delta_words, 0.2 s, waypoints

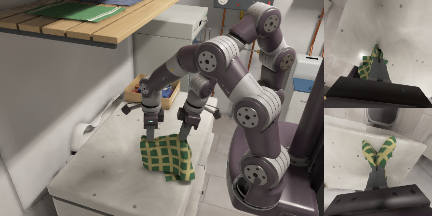R 94 635 793, -22 98 3, 4 4 -100, 3. L -30 637 789, -2 100 4, -3 -4 100, 2. Base. Camera 812, 1 54 84, 100 -2 0

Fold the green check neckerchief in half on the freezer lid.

R right 2 up 10 away 7 tipaway 1 ccw 6 open 3 L right 3 up 10 near 5 tipaway 1 ccw 6 close 2 B500500500
